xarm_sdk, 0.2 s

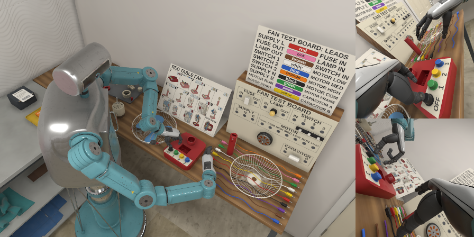R 594 -94 92, 40 59 -70, 1 76 65, 96, tips 15 -12 123, 21 106 124, 4 106 125. L 438 52 75, 16 0 -99, -98 -9 -16, 19, tips 15 -23 124, 15 -71 126, 7 -43 74. Base. Camera 265 -932 1281, 13 69 -71, 99 -16 2
right.set_servo_cartesian([594.3, -94.1, 92.4, 137.4, 17.3, 163.6])
right.set_gripper_position(850)
right.move_thumb(15.1, -12.1, 123.1)
right.move_index(21.2, 105.7, 124.2)
right.move_middle(4.1, 106.3, 125.3)
left.set_servo_cartesian([437.6, 51.5, 74.6, -170.6, -0.8, -85.1])
left.set_gripper_position(170)
left.move_thumb(15.1, -22.8, 124.4)
left.move_index(15.2, -70.7, 125.6)
left.move_middle(6.6, -43.4, 73.9)
base.move(0.0, 0.0, 0.0)

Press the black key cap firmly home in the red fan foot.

right.set_servo_cartesian([594.3, -93.9, 92.4, 137.4, 17.3, 163.6])
right.move_thumb(15.0, -12.0, 123.1)
right.move_index(21.2, 105.6, 124.3)
left.set_servo_cartesian([437.5, 51.4, 74.3, -170.2, -0.9, -85.1])
left.set_gripper_position(167)
left.move_thumb(15.3, -22.0, 124.4)
left.move_index(15.1, -70.4, 125.6)
left.move_middle(6.5, -42.7, 73.3)
